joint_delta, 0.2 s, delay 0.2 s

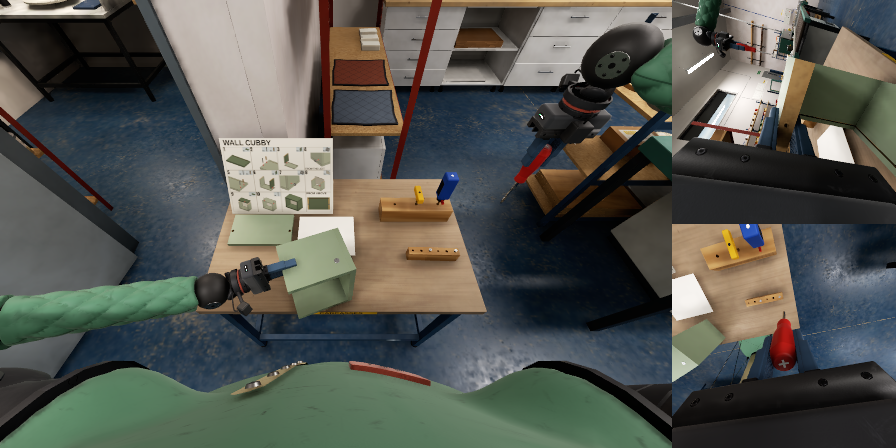R joints 92 81 -89 125 91 -92 44, 582 -448 470, 0 0 -100, 0 -100 0, 27. L joints 28 68 -82 128 37 22 -89, 439 116 233, 34 -94 0, 0 0 -100, 16. Torso joints 891. Base. Head 0 54. Camera 132 -1 860, 58 0 -82, 0 -100 0

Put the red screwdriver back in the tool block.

R500500500500500500500473 L547508490529494411538484 B500500500
